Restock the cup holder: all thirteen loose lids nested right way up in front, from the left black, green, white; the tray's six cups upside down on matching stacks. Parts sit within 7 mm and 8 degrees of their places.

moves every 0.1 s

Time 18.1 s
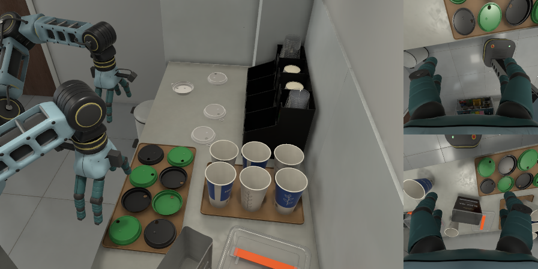C542 R453634364500600500528500596112t519434631i519566631m481566631r481434631e392599322 L436652462500600500472500404112t519566631i519434631m481434631r481566631e365606490

R498500499 L499499499
R498497499 L499497499
R498491499e500493502 L498491499e501492500
R498483499e500484501 L498483499e500483500
R498474499e500476502 L498474500e501476500
R498467499e500473505 L498466499e502472500
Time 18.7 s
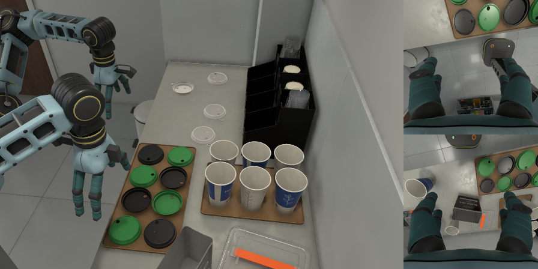C542 R453630364500600500528500596112t519434631i519566631m481566631r481434631e392595322 L436648462500600500472500404112t519566631i519434631m481434631r481566631e365602490

R498466499e500472505 L499465499e502471500
R498467499e500472504 L499467499e502471500
R498469499e500473503 L499469499e501471500
R499472499e501473501 L498472499e500472500
R498471499e501473502 L498471499e500471500
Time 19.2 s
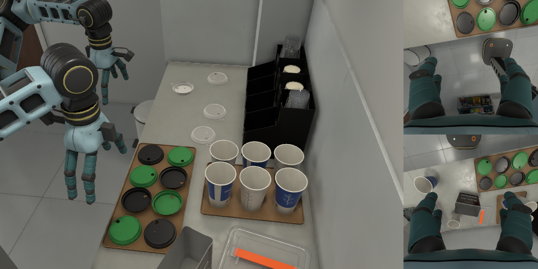C542 R453618364500600500528500596112t519434631i519566631m481566631r481434631e392584323 L436636462500600500472500404112t519566631i519434631m481434631r481566631e365591490

R498472499e501473501 L498472499e500472500
R498476499e501473498 L498475499e500473500
R498484499e501479497 Le500479501
L499492499
hold
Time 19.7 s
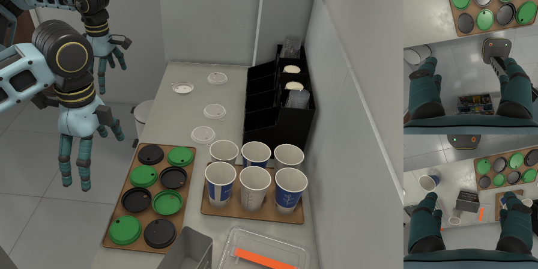C542 R453609364500600500528500596112t519434631i519566631m481566631r481434631e392574322 L436627462500600500472500404112t519566631i519434631m481434631r481566631e365581490

L499498500
hold
hold
L498498499
B501499501
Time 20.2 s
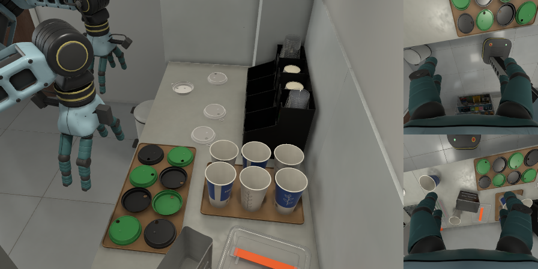C542 R453609364500600500528500596112t519434631i519566631m481566631r481434631e392574322 L436627462500600500472500404112t519566631i519434631m481434631r481566631e365581490

B506493504
B515484509
B525475514
B533468518
B539462521
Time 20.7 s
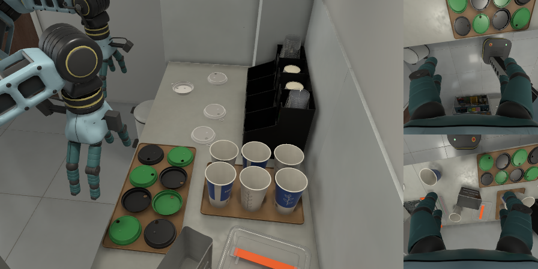C542 R460608357500600500524500597112t519434631i519566631m481566631r481434631e401573311 L438626454500600500475500403112t519566631i519434631m481434631r481566631e368580479

B543458524
B544457525
B542458524
B538462522
B532468518
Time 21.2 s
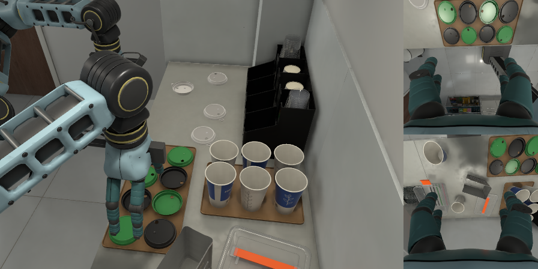C542 R478609340500600500516500599112t519434631i519566631m481566631r481434631e423574291 L448626435500600500484500401112t519566631i519434631m481434631r481566631e374581454

B525476513
B515485509
hold
hold
R495499503
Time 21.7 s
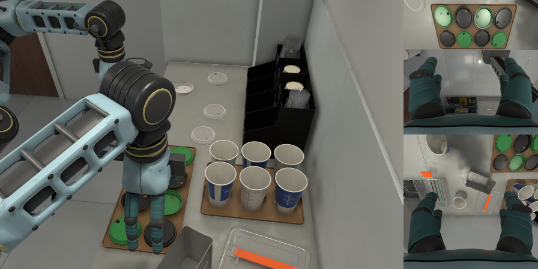C542 R484609335500600500513500599112t519434631i519566631m481566631r481434631e430573284 L451626429500600500487500401112t519566631i519434631m481434631r481566631e376581446

hold
hold
hold
hold
hold
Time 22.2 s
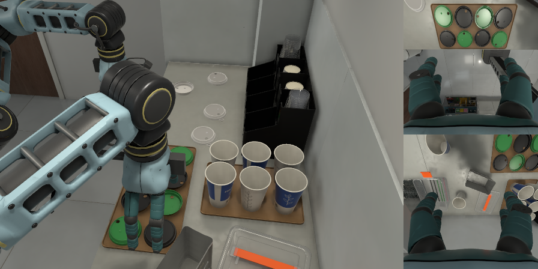C542 R484609335500600500513500599112t519434631i519566631m481566631r481434631e430574284 L452626429500600500487500401112t519566631i519434631m481434631r481566631e377581446

hold
hold
hold
hold
R494509484500493500500t500505500i500495500m500495500r500505500
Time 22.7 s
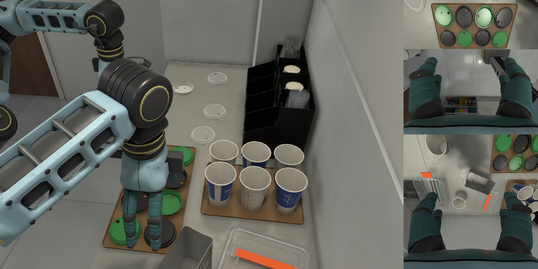C542 R484609336500600500513500599112t519434631i519566631m481566631r481434631e430574284 L451626430500600500487500401112t519566631i519434631m481434631r481566631e377581446

R488519471500485500500
R481529455500477500500t500505500
R477536444500472500500t500504500i500496500m500496500r500504500
R475540438501469501500t500504500i500496500m500496500r500504500
R475541437500467501500t500501500i500499500m500499500r500501500
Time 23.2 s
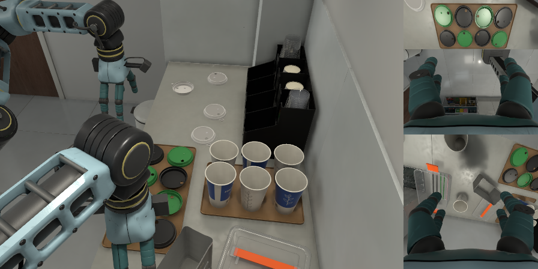C542 R478620320501600500484500599100t519442631i519559631m481559631r481441631e430572259 L451626429500600500487500401112t519566631i519434631m481434631r481566631e377581446

R474541437500467501500t500504500i500494501m500494501r500506501
R474541437500466501500t500501500i500498500m500498500r500502500
R474541436500467501500t500503501i500496501m500496501r500504501
R474540434499466501500t500499499i500502499m500502499r500498499
R474539433499467501500t500503500i500496500m500496500r500504500
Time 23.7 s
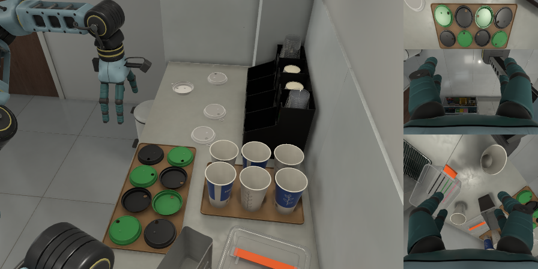C542 R469635297501600501445500583094t519445632i519555632m481555632r481445632e423580232 L451626430500600500487500401112t519566631i519434631m481434631r481566631e377581446

R474538433499467501500t500507500i500491501m500491501r500509501e465528447
R474538434499467501500t500499500i500501500m500501500r500499500e460529451
R474538434499466501500i500504499m500504499r500496499e456530455
R474540435499466501500
R474541435499467501500
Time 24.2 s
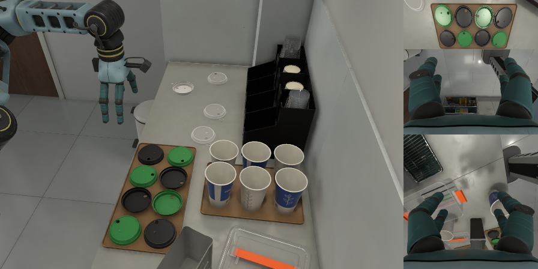C542 R459651271500600501413500550093t519445631i519554632m481554632r481446632e406592211 L451626430500600500487500401112t519566631i519434631m481434631r481566631e377581446

R474543436499467501500
R475545437499467500500
R476547439499467500500
R476548439499467500500
R476549440498467500500
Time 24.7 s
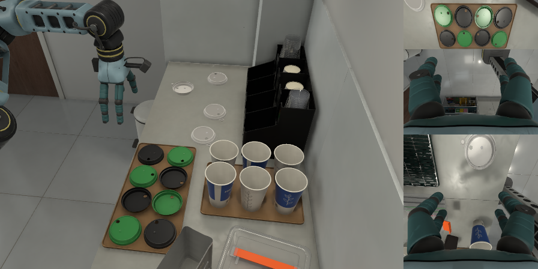C542 R449670244500600501400500501095t519444631i519556631m481556631r481444631e385607201 L451626429500600500487500401112t519566631i519434631m481434631r481566631e377581446

R477548442498467500500
R479543447498471500500
R482535456499476500500
R488523470499484500500
R493512484
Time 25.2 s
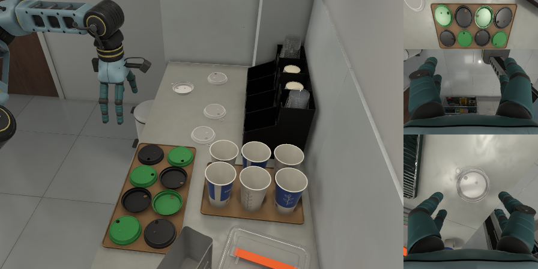C542 R441686224500600501407500464095t519444631i519556631m481556631r481444631e371614201 L451626429500600500487500401112t519566631i519434631m481434631r481566631e377581446

hold
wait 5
R498500500
hold
hold
hold
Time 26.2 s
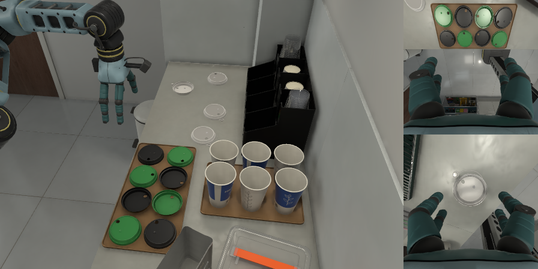C542 R441688223500600500408500461095t519444631i519556631m481556631r481444631e370614201 L451626429500600500487500401112t519566631i519434631m481434631r481566631e377581446

R499513500500497500500
R500527500500494500500
R500537500500494500500
R500538500500495500500
R499533500
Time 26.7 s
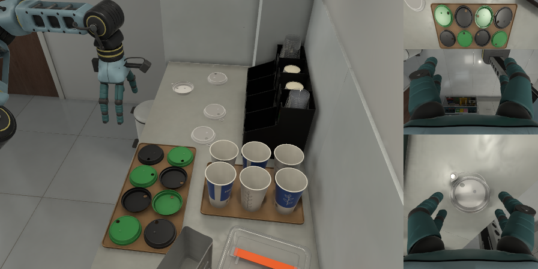C542 R441696223499600500410499457095t519444631i519556631m481556631r481444631e374614200 L451626429500600500487500401112t519566631i519434631m481434631r481566631e377581446

R499526500
R499516501
hold
R499502500
hold
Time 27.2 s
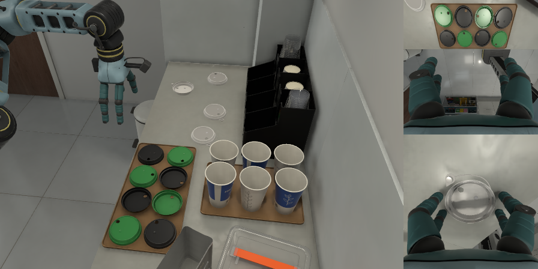C542 R441704223499600500411499455095t519444631i519556631m481556631r481444631e377614200 L451626429500600500487500401112t519566631i519434631m481434631r481566631e377581446

R499500500
hold
Rt500511500i500488500m500488500r500512500
Rt500503500i500495501m500495501r500505501
Rt500503500i500497500m500497500r500503500
Rt500501500i500499500m500498500r500502500
Rt500505500i500492500m500492500r500508500
Rt500508501i500488501m500488501r500512501
hold
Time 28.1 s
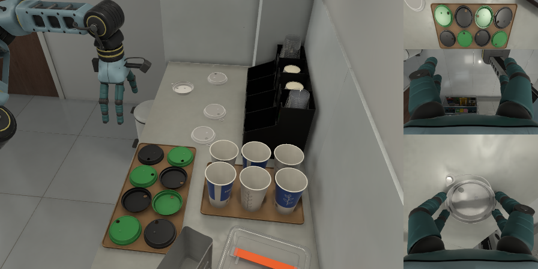C542 R441705223499600500411500455082t519451631i519549631m481550631r481450631e377614200 L451626429500600500487500401112t519566631i519434631m481434631r481566631e377581446

Ri500490501
Rt500506500
hold
hold
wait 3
R499494500
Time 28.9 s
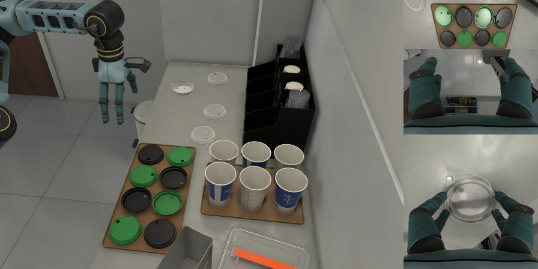C542 R441705223499600500411500455081t519452631i519549632m481549632r481451631e377614200 L451626429500600500487500401112t519566631i519434631m481434631r481566631e377581446

R499486500499500499500
R499472503
R498458509
R498447520
R498442534
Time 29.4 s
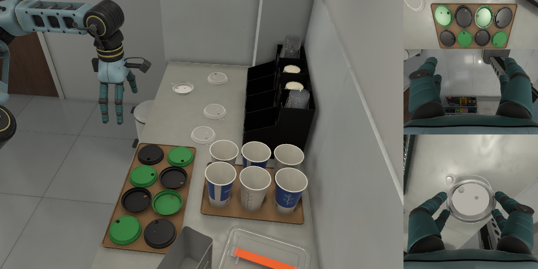C542 R441693225501600499411500455081t519452631i519549632m481549632r481451632e372614200 L451626429500600500487500401112t519566631i519434631m481434631r481566631e377581446

R497440544
R497440550
R497440552
R497441553
R496445549
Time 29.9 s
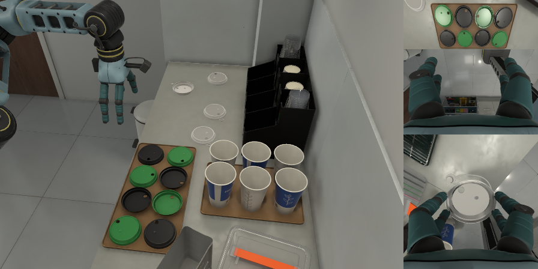C542 R440669244501600499411500455081t519452631i519549632m481549632r481451632e378610200 L451626429500600500487500401112t519566631i519434631m481434631r481566631e377581446

R496452543
R496464531
R497479519
hold
R499496503501500500500
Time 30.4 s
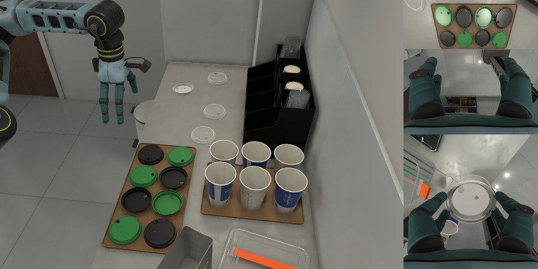C542 R440655256501600499411500455081t519452631i519549632m481549632r481451632e386605202 L451626430500600500487500401112t519566631i519434631m481434631r481566631e377581446

hold
hold
R499500500
B500503500
B500508500
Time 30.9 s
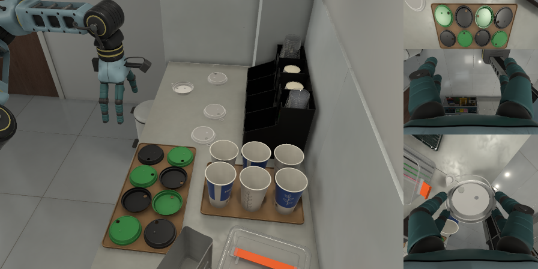C542 R440655257501600500411500455081t519452631i519549632m481549632r481451632e387605202 L451626430500600500487500401112t519566631i519434631m481434631r481566631e377581447

B500515500
B500521500
B500527500
B500532499
B500537499
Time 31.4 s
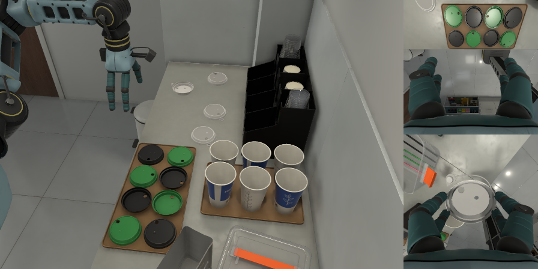C542 R442655271501600500411500455081t519452631i519549632m481549632r481451632e388605214 L453626444500600500487500401112t519566631i519434631m481434631r481566631e379581459

B500542500
B500547500
B500551499
R499499502 B500555499
B501558500
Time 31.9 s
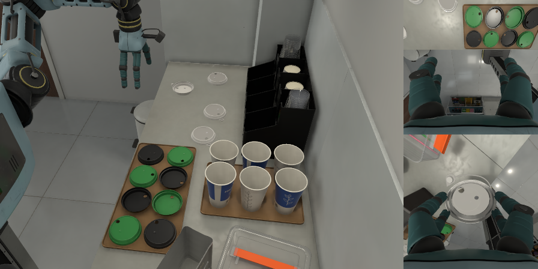C542 R445655298501600500410500455081t519452631i519549632m481549632r481451632e391605240 L457626471500600500487500401112t519566631i519434631m481434631r481566631e382581485

B501560500
B500562499
B500565499
B500566499
B500566499
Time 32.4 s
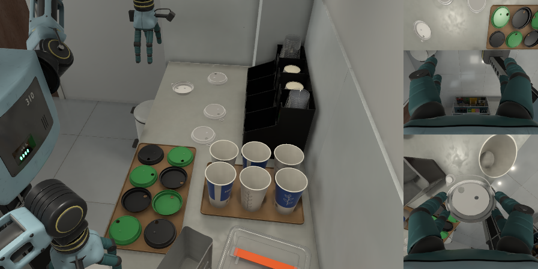C542 R450655332501600500410500456081t519452631i519549632m481549632r481451632e395605274 L462626505500600500486500401112t519566631i519434631m481434631r481566631e387581519

B500566499
B500565499
B500564500
B501562500
B501560499
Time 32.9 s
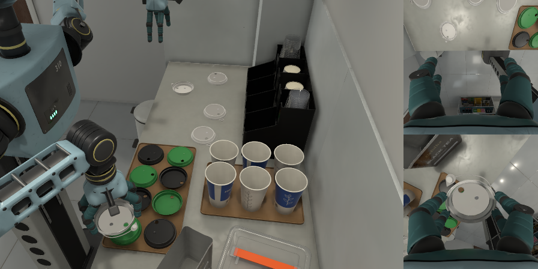C542 R454655367501600499410500456081t519452631i519549632m481549632r481451632e400605309 L467626540500600500486500401112t519566631i519434631m481434631r481566631e393581554

B500557499
B500554499
B500550500
B500546500
B500541500
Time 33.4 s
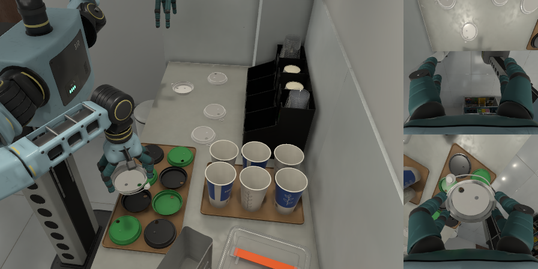C542 R458655394501600499410500456081t519452631i519549632m481549632r481451632e404605338 L471626567500600500486500401112t519566631i519434631m481434631r481566631e397581582

B500536499
B500531499
B500526500
B500520500
B500513500
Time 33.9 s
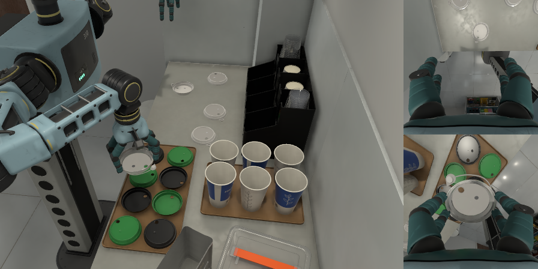C542 R460655409501600499410500456081t519452631i519549632m481549632r481451632e406605353 L473627582500600500486500401112t519566631i519434631m481434631r481566631e399581598

B500507500
hold
hold
hold
hold
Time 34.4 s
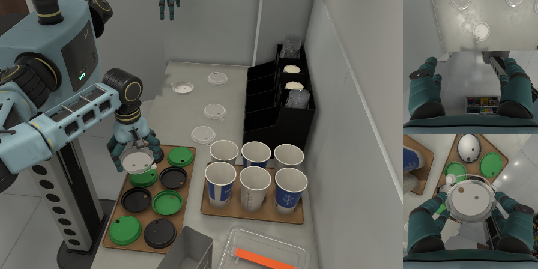C542 R460655409501600500410500456081t519452631i519549632m481549632r481451632e406605355 L473626582500600500486500401112t519566631i519434631m481434631r481566631e400581600

hold
hold
L500501499500499500500
L503505495502496501500e510502503
L509512490504492502500e520505506
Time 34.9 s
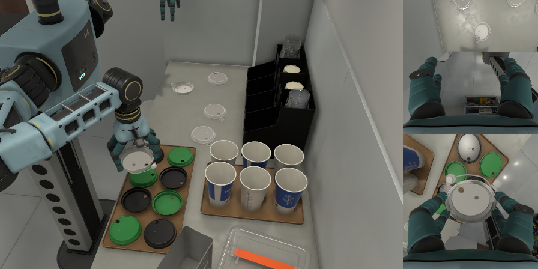C542 R460655409501600499410500456081t519452631i519549632m481549632r481451632e406605355 L474627582499600500487500401112t519566631i519434631m481434631r481566631e400581600

L515521484506487503500e532510509
L519531478507481503500e543517510
L521539473507475502500e548528512
L521546468507469499500e551540512
L519551466504462496500e548551510
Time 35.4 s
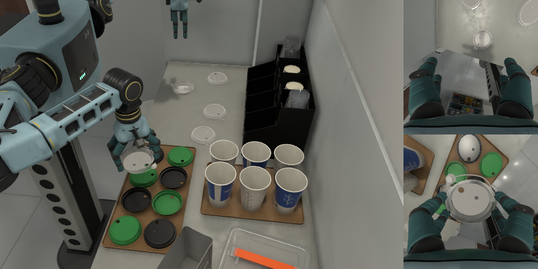C542 R460655409501600499410500456081t519452631i519549632m481549632r481451632e406605355 L481639573494599509514510401112t519566631i519434631m481434631r481566631e417589604

L515554466502455494500e540560508
L510554469499450493500e527566506
Re501500500 L505551474496445492500e515569503
L500547482495443492500e501567500
L496542490495444494500e493563497
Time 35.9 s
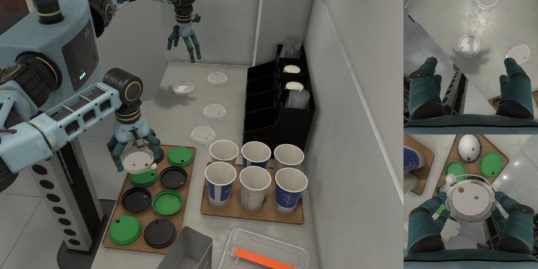C542 R460655409501600499410500456081t519452631i519549632m481549632r481451632e406605355 L486662561497600504579505439112t519566631i519434631m481434631r481566631e428614606

L493534497496449495500e486552496
L492527502497457497500e485540495
L493519503498468498500e486526497
L495511503499480499500
hold
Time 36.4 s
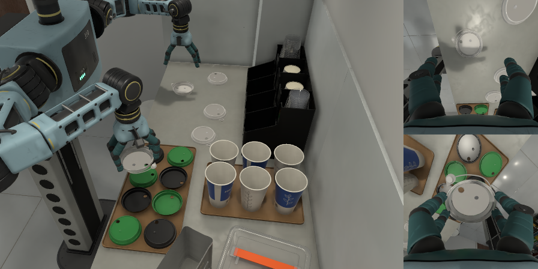C542 R460655409501600500410500456081t519452631i519549632m481549632r481451632e406605355 L484671561500600500599500484112t519566631i519434631m481434631r481566631e423630605

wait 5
L498499500
hold
hold
hold
L498509502500490500500t500495500i500505500m500505500r500495500
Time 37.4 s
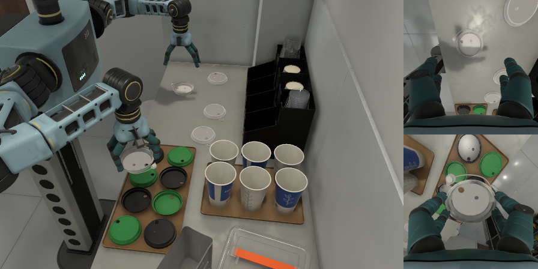C542 R460655409501600499410500456081t519452631i519549632m481549632r481451632e406605355 L484672561500600500599500486112t519566631i519434631m481434631r481566631e422630605

Rt499506500i501490500m501490500r501510500 L499519505500479500500
L499531508500467500500t500495500i500505500m500505500r500495500
L499537509500461500500t500495500i500505500m500505500r500495500
L499536509501462500500t500495500i500505500m500505500r500495500
L499530508501467500500t500498501i500503501m500503501r500497501
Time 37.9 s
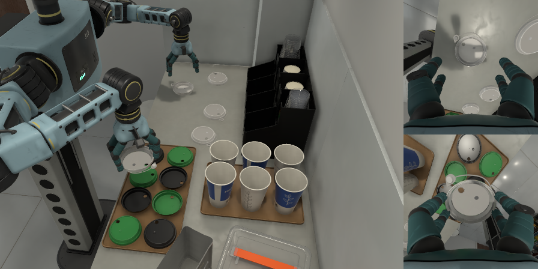C542 R460655409501600500410500456081t518452631i519549631m481549631r481451631e406605355 L484684565500600500595500531098t519557631i519443631m481443631r481557631e419636603

L499520505501478500500t500495501i500509502m500509502r500491502
Lt500498500i500502500m500502500r500498500
Lt500495500i500507501m500507501r500493501
Lt500495501i500508501m500508501r500492501
Lt500503499i500497499m500497499r500503499
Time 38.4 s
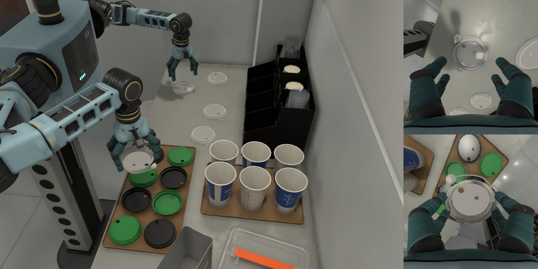C542 R460655409501600500410500456081t518452631i519549631m481549631r481451631e406605355 L484688565500600500590500544084t519551632i519451633m481451633r481549633e418639603

hold
Li500493498m500493498r500507498
hold
hold
L498513501
L497527502499499499500
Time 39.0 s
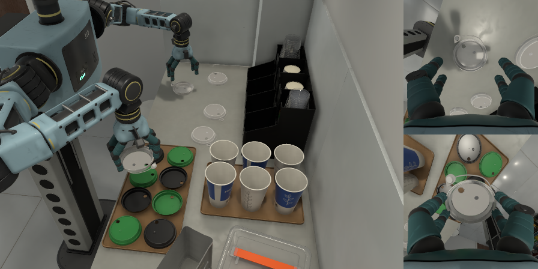C542 R460655409501600499410500456081t518452631i519549631m481549631r481451631e406605355 L484689565500600501590500544096t519556631i519444631m481444631r481556631e417639603

L497537502
L497538502
L498533501
L498526500
L499516500
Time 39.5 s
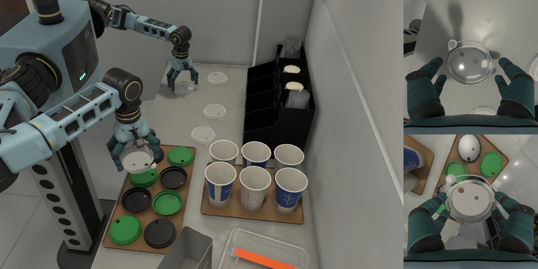C542 R460655409501600499410500456081t518452631i519549631m481549631r481451631e406605355 L483703566500600499589500545096t519556631i519444631m481444631r481556631e415642601

hold
hold
hold
hold
Lt500494500i500506500m500506500r500494500
Lt500498501i500503501m500503501r500497501
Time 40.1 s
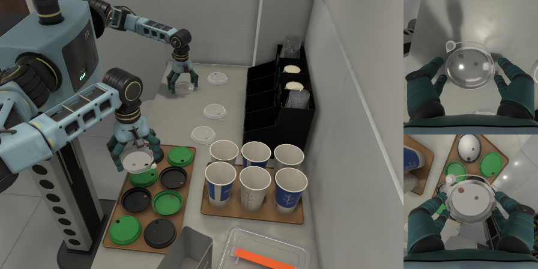C542 R460655409501600499410500456081t518452631i519549631m481549631r481451631e406605355 L483705566500600500589500545091t519553631i519446631m481446631r481554631e415643601

Lt500494501i500508501m500508501r500492501
Lt500495500i500505500m500505500r500495500
Lt500492499i500503499m500503499r500497499
Lt500497499i500498499m500498499r500502499
Lt500500501i500504501m500505501r500496501
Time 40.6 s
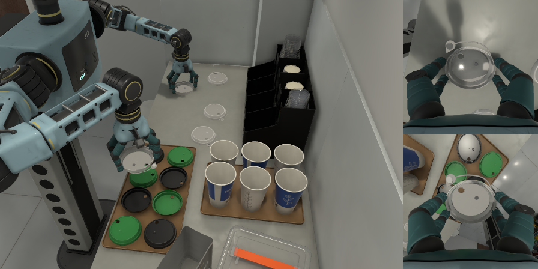C542 R460655409501600499410500456081t518452631i519549631m481549631r481451631e406605355 L483705566500600500589500545083t519548631i519449631m481448631r481551631e415643601

Lt500497501i500512501m500513501r500490501
Lt500495501r500489501
hold
Li500508500m500510501
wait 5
L499498500
L499491500501501500500
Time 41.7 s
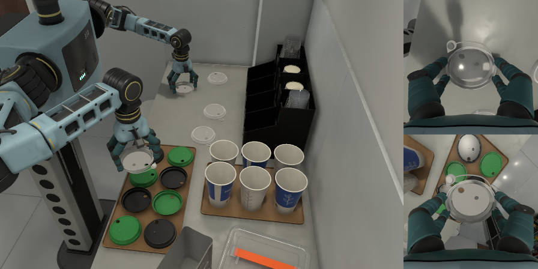C542 R460655409501600499410500456081t518452631i519549631m481549631r481451631e406605355 L483705566500600500589500545080t519549632i519452631m481451631r481550631e415643601

L498482498
L497472489
L495467476
L493473457e520504496
L490484441e527517487
